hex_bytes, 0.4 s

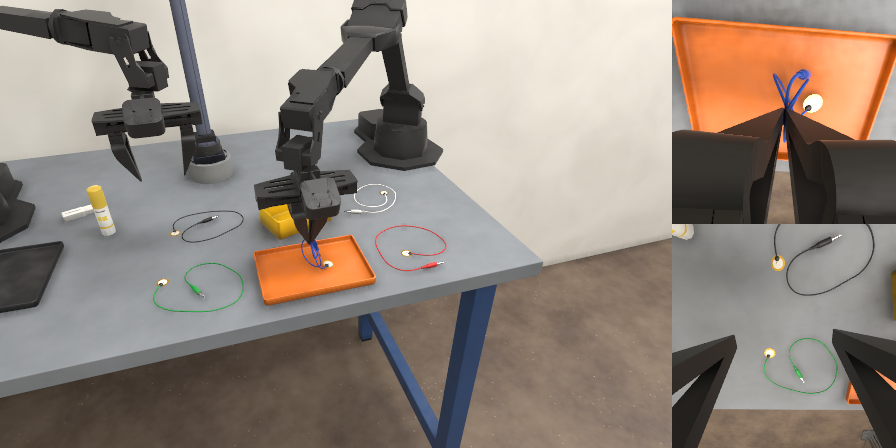R -288 312 655, -2 100 1, 94 2 33, 66. L -50 404 591, 1 100 0, 96 -1 28, 1. Camera 1316, -1 54 84, 100 2 0

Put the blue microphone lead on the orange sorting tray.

80080080080080080000081A6899C48027FD80AFFF
